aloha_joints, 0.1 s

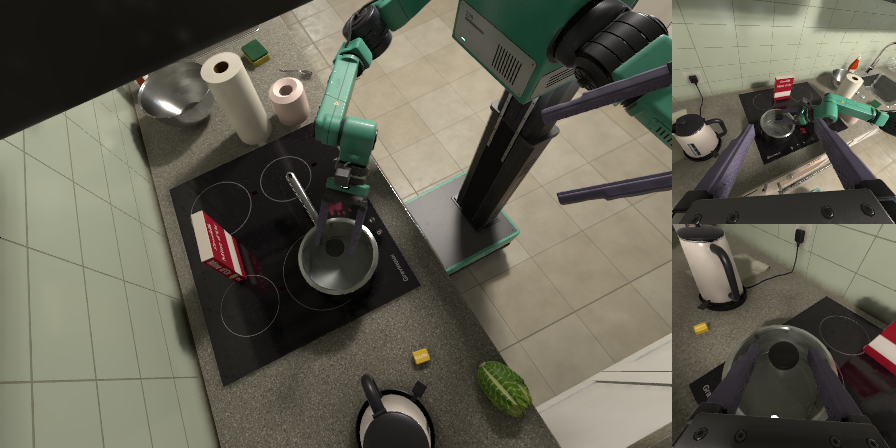R joints 64 7 -67 66 -133 41 14, 590 173 1078, 60 56 -58, 68 -73 0, 64. L joints -31 75 89 102 -63 95 -3, 348 335 1418, 72 -46 -52, -40 -89 23, 80. Torso joints 892. Camera 613 435 1733, -6 -42 -90, -89 44 -14
[-0.534, 1.310, 1.550, 1.786, -1.100, 1.650, -0.056, 1.00, 1.112, 0.121, -1.176, 1.144, -2.315, 0.712, 0.236, 0.80, 0.892]

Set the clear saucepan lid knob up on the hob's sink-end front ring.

[-0.533, 1.310, 1.550, 1.786, -1.100, 1.650, -0.056, 1.00, 1.106, 0.089, -1.179, 1.082, -2.310, 0.678, 0.210, 0.80, 0.892]
